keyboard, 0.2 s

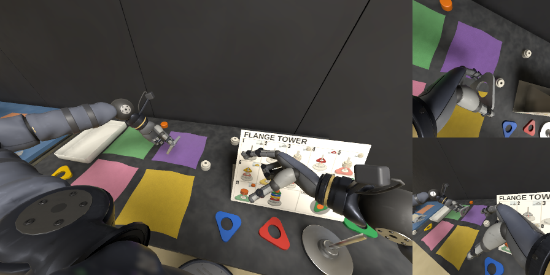R 110 299 196, -83 54 10, 7 -7 99, 96, tips 15 -12 123, 24 105 124, 6 106 125, -10 40 66, -21 39 60. L -149 418 428, 76 53 -38, 15 -71 -69, 88, tips 15 4 125, 23 -98 126, 6 -98 126, -10 -43 56, -22 -42 51. Base. Head 30 42. Camera 586, 0 67 74, 100 0 0

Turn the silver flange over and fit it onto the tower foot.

R> a23 f7 w13 e1 j5 L> d4 r5 s12 k2 q1 l3 x15
